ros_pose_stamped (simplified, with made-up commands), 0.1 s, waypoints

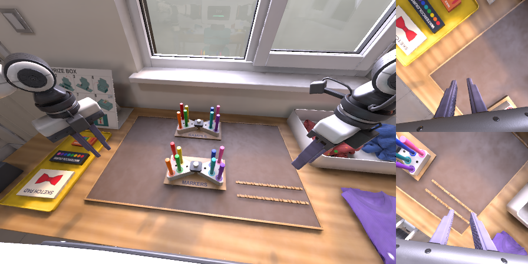R 379 -280 189, 0 0 -100, 50 -87 0, 40. L 379 360 159, 0 0 -100, 87 -50 0, 25. Base. Camera 149 8 529, 68 6 -73, 9 -100 0
right_pose: {position: {x: 0.3789, y: -0.2804, z: 0.1894}, orientation: {x: -0.966, y: -0.260, z: -0.002, w: 0.001}}
right_gripper: {position: 0.0400}
left_pose: {position: {x: 0.3795, y: 0.3601, z: 0.1592}, orientation: {x: -0.866, y: -0.500, z: 0.000, w: 0.001}}
left_gripper: {position: 0.0248}
base: {forward: 0.0000, left: 0.0000, turn_left: 0.000}

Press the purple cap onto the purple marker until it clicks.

finished: true
